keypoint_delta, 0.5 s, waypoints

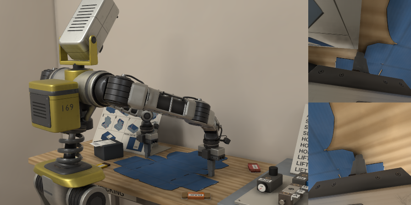R 232 604 1684, 0 100 0, 68 0 -73, 0. L -47 604 1968, 0 100 0, 68 0 -73, 0. Base. Camera 617, 0 17 99, 100 2 0

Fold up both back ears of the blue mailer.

R500471500476496526482502519 L502472499522495477516501483 B500500500
